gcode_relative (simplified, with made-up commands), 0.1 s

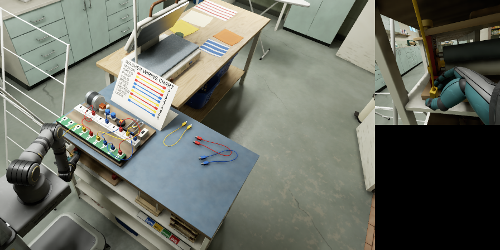R 396 199 681, 26 80 -54, 97 -21 14, 33, tips 13 16 105, 18 62 106, 4 62 106. Base. Camera -164 -822 2156, 62 28 -73, 52 -84 12

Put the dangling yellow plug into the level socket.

G91 G1 X0.0 Y0.0 Z0.0 A0.0 B0.0 C0.0 S21.3
M100 (thumb) 0.0 3.0 0.0
M100 (index) 0.0 -2.0 0.0
M100 (middle) 0.0 -3.0 0.0
